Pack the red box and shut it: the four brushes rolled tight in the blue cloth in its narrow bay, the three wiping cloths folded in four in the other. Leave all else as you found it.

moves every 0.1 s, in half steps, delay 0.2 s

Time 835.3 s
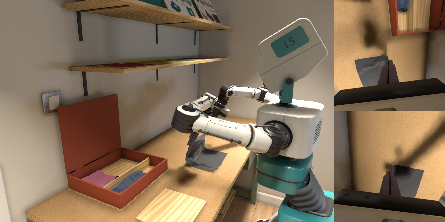C515 R560620590463593510582537456002e650570617 L529620536471592525419462544002e515561451

R521512490498500496500e509498501 L522514488499500497500
R521512490e511502502 L522514488498500496500
R521514490499500497500e512502503 L521514490
R519516488 L521514490
R518516490498500499500 L519516488498500499500
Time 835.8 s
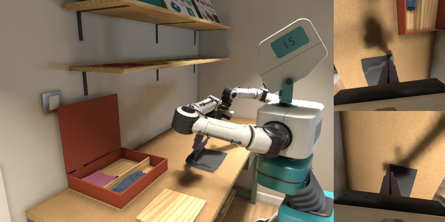C515 R565624587466594509582534455002e653571618 L535624533473593524418465544002e515562451

R518518490498500499500 L519516488
R518518490 L520518491e499498502
R518518490 L518518490499500497500
R518518490499500497500 L518518490
R517518492 L518520490
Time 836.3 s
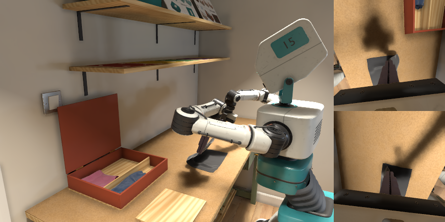C515 R570628584466594508583533455002e656573618 L540628530474594523417466545002e515563452

R515518491 L517520492
R514520492498500499500 L515520491
R514522492 L514522492499500497500
R513522494 L514522492
R511522493 L514524492
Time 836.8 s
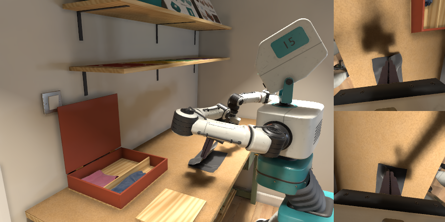C515 R575634581468594508583532455002e658575619 L545633527475594523417467545002e514564453

R513522491499500497500 L514524492498500499500
R510524495 L510524495
R509524496 L510524495
R508524495 L508526495
R507524497 L507524497
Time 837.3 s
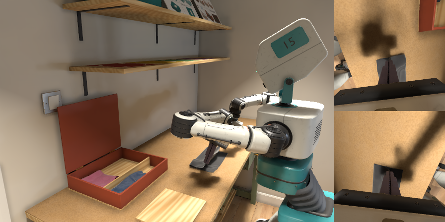C515 R578640579469595507584531455002e660578619 L549640525477595522416469545002e514567455

R507520497 L504520498
R504514498 L504514498
R501508498 L501508498
hold
L500500500
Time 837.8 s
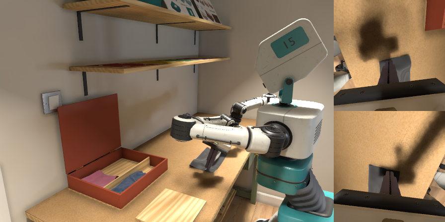C515 R580645579469595507584531454002e661580619 L550646524477595522416469545002e514571457

hold
R500500500500500500510 L500500500500500500510
R500500500500500500505 L500500500500500500505
R502500501500500500507 L501500498500500500507
R503500499
R504500498500500500510 L503498499500500500504
L504498498
R503500499500500500504 L504500498500500500504
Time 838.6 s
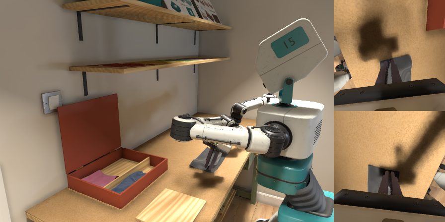C515 R580646578469595507584531455006e661581619 L550646524477595522416469545003e513571457

R503500499 L504500498
R504500498
L503500499
R503500499 L503500499
hold
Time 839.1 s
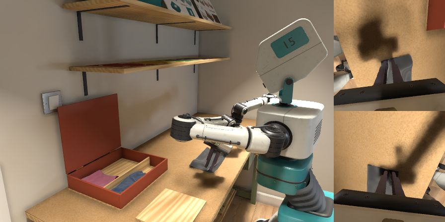C515 R581646578469595507584531455016e661581619 L551646524477595522416469545016e514571457

R500500500500500500503 L500500500500500500503
hold
hold
hold
L500500500500500500503
hold
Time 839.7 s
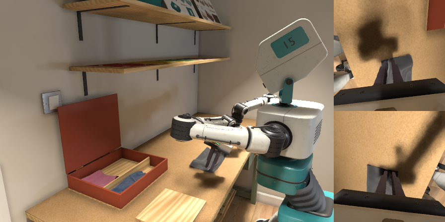C515 R581646578469595507584531455019e662581619 L552646523477595522416469545019e514571457

hold
R503494499 L503496499
R504490498 L504490498501500498500
R507486497498500499500 L507484497
R508482495 L508482495499500497500
R508480495499500497500 L508480495498502496500e503482495
R505478496498500496500 L504478498498502496500
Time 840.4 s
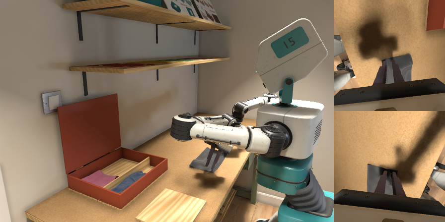C515 R582644577469595507584530454019e662580619 L553644523478595523416469545019e514570457

R501478498498500496500 L503478499498500496500
R503478499498500496500 L503480499498500496500
R503478499498500496500 L503478499498500496500
R503478499498500496500e497482498 L501478498
R501484498 L501484498499500497500
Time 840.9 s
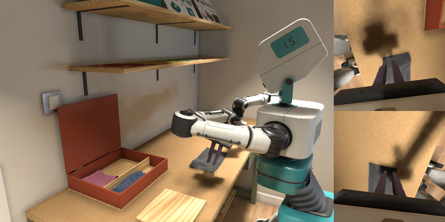C515 R584637577472596505585527454019e662577619 L554638522481596521415474546019e514566455

R501490498499500497500 L501490498
R500494500 L500494500
hold
hold
hold
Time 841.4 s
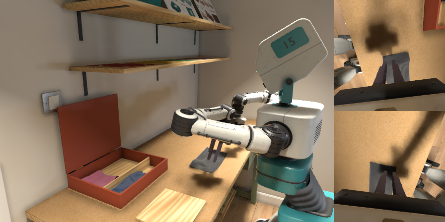C515 R584634576475597504585524454019e661574619 L554634522483596520415475546019e514564454

R505492510498506499503 L497500501498494499500
R512484519495512497506 L494498501498488496503
R517474530492520495500 L494496501497482493500
R520468539492524495510 L492496502495478492500
R523464543490526494500 L489496502495476492500
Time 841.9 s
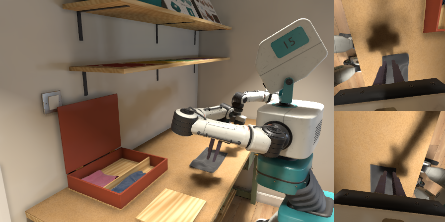C515 R586632579476597503583522448019e663574619 L553634522484597518412477541019e514564454

R525464542490526494504 L489496502495476492500
R524464541491526492500 L489496502495476492500
R523464543491526492504 L489496502497474493503
R523466543491528492500 L490498501497474493500
R524466541490528494503 L490496501495476492500
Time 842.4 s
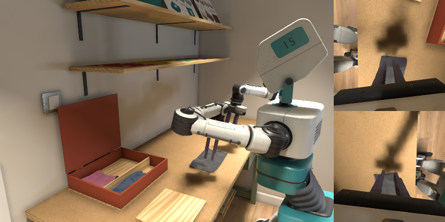C515 R592622591482598499568511428037e671572619 L550633523488599510403486521025e514564455

R524466544490526494500 L489496502495476492500
R523468546493526493500e519488496 L489496502495476492503e500494500
R523476550496526495500 L489496502495476492500
R522484554498526499500 L487496501497476493500
R521488556500526500500 L489496502497476493500
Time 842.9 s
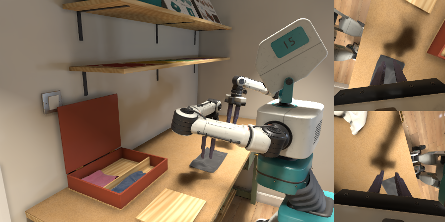C515 R598613603487599494548501412040e677570618 L548632523493600504400493498028e515564455

R523486557502526501503 L489496502495474492500
R521486556502526501500 L492498502497474493500
R523488557502526501504 L492500502499476494503
R523488557500526500500 L493502503500476496500
R521488556500524500500 L497504505499474497504
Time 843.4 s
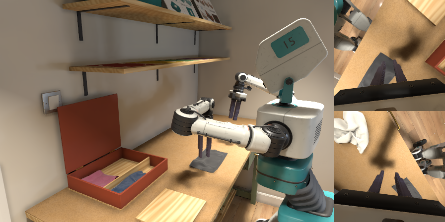C515 R605609618485599497525500403040e684570617 L545631524499600500403499474028e514564455

R521488556502524501500 L497506505500474500500
R524488555502526501500 L498506503500474500500
R524488555502526501500e509492496 L498506503501474498500
R521488556500526500503 L498506503501474498500
R521486556500526500500 L498506503500474500500e501492498
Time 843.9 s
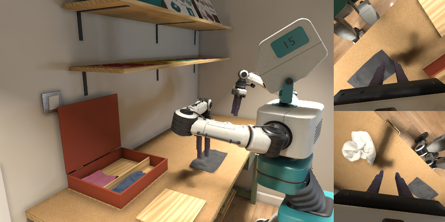C515 R611606633484599500501500400044e688571616 L544632525501600500413501452032e514565455

R521486556502526501500 L500506504500474500500
R521488556502526501500 L500504504503474499503
R523488557502526501500 L498506503503474499500
R521488556502526501500 L498506503501474498500
R521488556500526500500 L497506505501474498500
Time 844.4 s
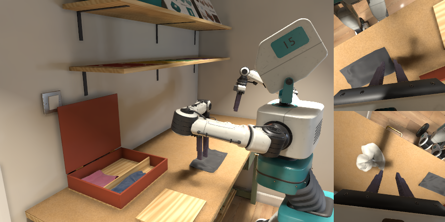C515 R617602649484599504476500403047e688569616 L543634526502600502427503431033e514564455

R521488556500526500503 L497506505500474500500
R522486554503524499500 L498506503500476500500
R519488545503520499500 L501504503501480498500
R513492532502514501500 L499502502501486498500
R506496516502508501500 L497502501500492500500
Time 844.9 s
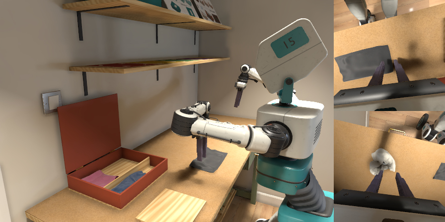C515 R623599664485599508454500411049e685568616 L543635527502600503446503416035e514565455

hold
L500500500
hold
hold
hold
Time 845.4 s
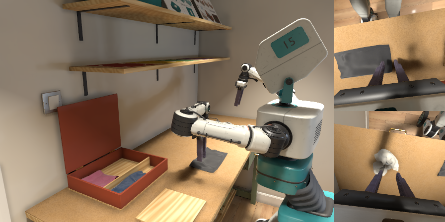C515 R625598667485598509449500414050e684567616 L542635527502600503450504413035e514565455

L500506500
L502514501
L502522501
L502526501
L500530500
L500530500
L502530501500498500500
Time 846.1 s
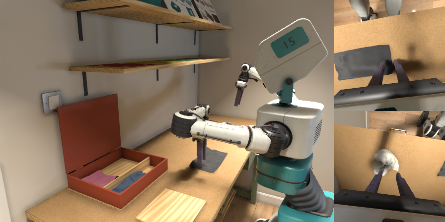C515 R625598667485598509450500414050e684567616 L543640528502600503450504413035e514567456

L502528501e500504507
L501524498
L500516500
hold
hold
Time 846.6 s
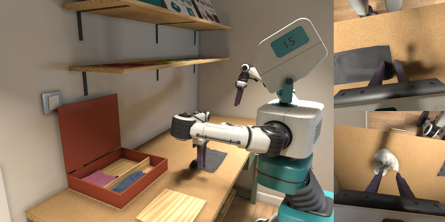C515 R625598667485598509450500414050e684567616 L543648528502600503451503413035e514570457

hold
hold
L500502500499500502500
L500504500
L500504500
L500504500
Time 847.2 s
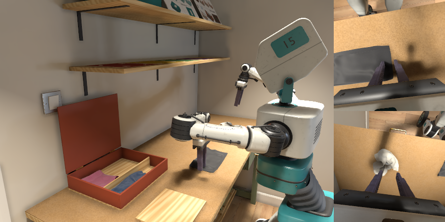C515 R625598667485598509450500414050e684567616 L543649528502600503451503413035e514570457

L500506500
L500506500
L500504500
L500504500
L500506500
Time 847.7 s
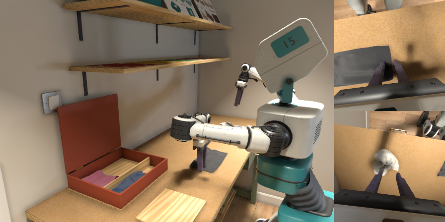C515 R625598667485598509450500414050e684567616 L543650528501600502451503413035e514571457

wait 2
L502504501500500500495
L502504504
hold
L502504504501500498500
L502506504501500498496
L504504505
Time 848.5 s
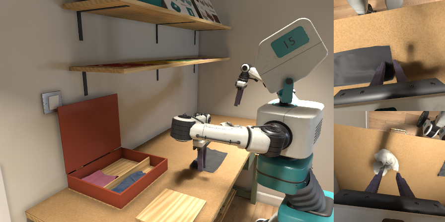C515 R625598667485598509450500414050e684567616 L543650528501600503451503413029e514571458

L502504504500500500496
L504504505
L504506505501500498496
L504506505
L502504504501500498496
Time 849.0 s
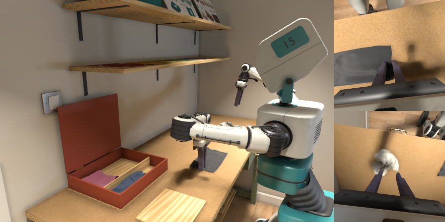C515 R625598667485598509450500414050e684567616 L544650529502600504451505413020e514571458

L504504505
L504504505500500500496
L504506505
L502506504500500500496
hold
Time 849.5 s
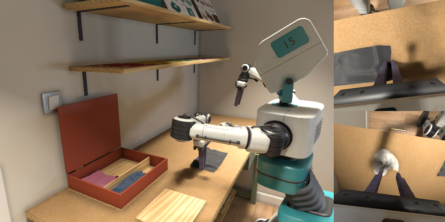C515 R625598667485598509450500414050e684567616 L545650531503600505451506413015e514572459

L502504501501500498496
hold
L502506501500500500497
hold
R499502502
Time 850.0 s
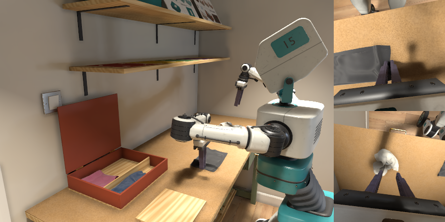C515 R625598667485598509450500414050e684567616 L545650531503600506451506413008e514572459

hold
L501506498498500499497
L501506498498500499505
L504510498498500499505
hold
hold
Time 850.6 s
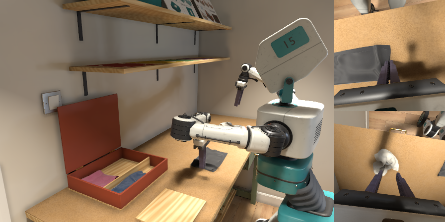C515 R625598667485598509450500414050e684567616 L544649531502600506451506413005e514571459

hold
hold
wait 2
L501500498
L502500497
L502496494
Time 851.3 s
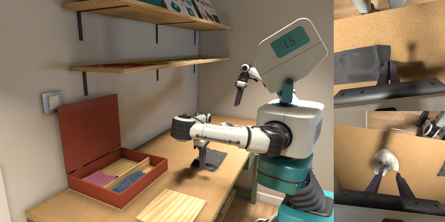C515 R625598667485598509450500414050e684567616 L545649531502600506451506413005e514571459

L500490493499500497505
L499484494
L499482497498500499505
L499484497500500500500
L498488499
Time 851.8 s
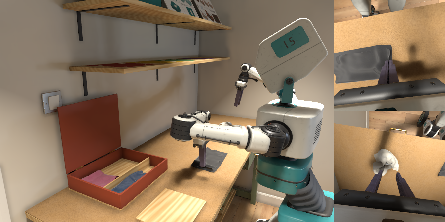C515 R625598667485598509450500414050e684567616 L544646530504600505451506413002e514571458

hold
R500500500
L500500500
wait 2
L499502497
L498506496
L497510493
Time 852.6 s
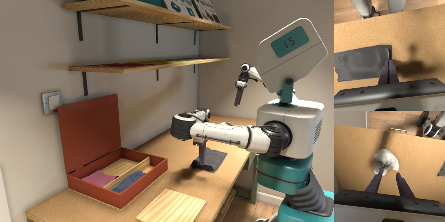C515 R625598667485598509450500414050e684567616 L544644530504600505451506413002e514570457

L495512492
L494512491
L494512494
L496510495
L496506495503500499500
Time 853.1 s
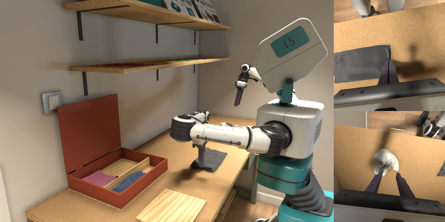C515 R625598667485598509450500414050e684567616 L543646528504600505451506413002e513571455

L498504496
L501504498500500500500
hold
hold
hold
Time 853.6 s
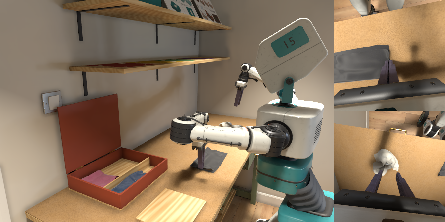C515 R625598667485598509450500414050e684567616 L543648527504600507451508413002e513572453

L499502497498500499510
L499502497498500499508
L498504496
L498502496499500502506
L498500496
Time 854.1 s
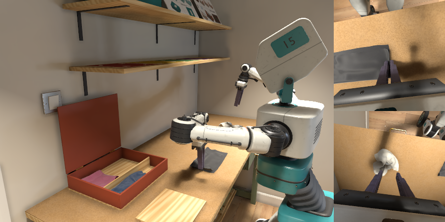C515 R625598667485598509450500414050e684567616 L542648527504600506451507413012e513572453

L498500496500500500506
L498500496500500500500
hold
hold
hold
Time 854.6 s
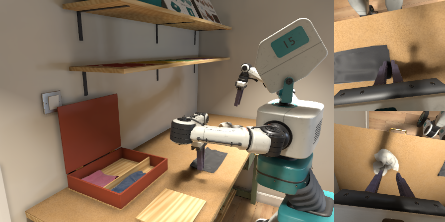C515 R625598667485598509450500414050e684567616 L542648526504600506451507413016e513572452

L499496502
L499492502500500500508
L500488500
L502486501499500502513
L502484501
L501484503497500501507
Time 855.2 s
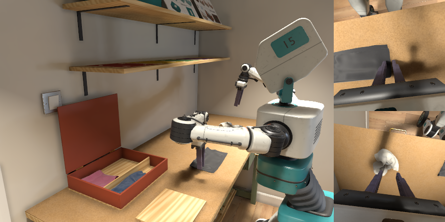C515 R625598667485598509450500414050e684567616 L542646526503600506451507413029e513571452

L501486506497500501500
L505488508497500501509
L506490509496500502500
L507492511496500502505
L505494510
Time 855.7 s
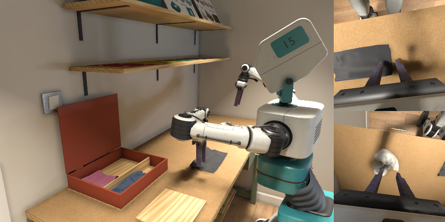C515 R625598667485598509450500414050e684567616 L542642527502600503451504413045e514569455

L503496507499500502500
hold
hold
hold
L500504500
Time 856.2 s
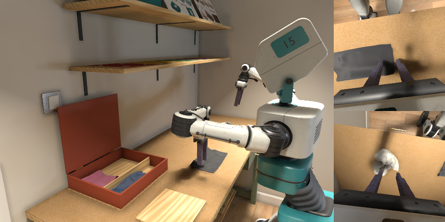C515 R625598667485598509450500414050e684567616 L543641529501600502451502413050e514568459

L500510500
L500516500e500500500
L502522501501500498500
L502524501
L500522500
L500518500503500499500
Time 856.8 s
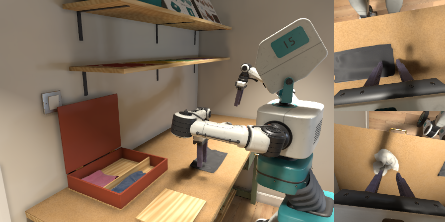C515 R625598667485598509450500414050e684567616 L544644529501600502451502413050e514569459

L502512501
L501506498
hold
L500502500
hold
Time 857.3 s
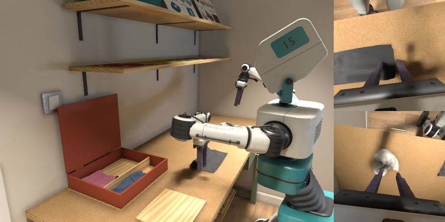C515 R625598667485598509450500414050e684567616 L544648529502600503451504413050e514571459

hold
L500502500
L500504500
L500506500
L500508500
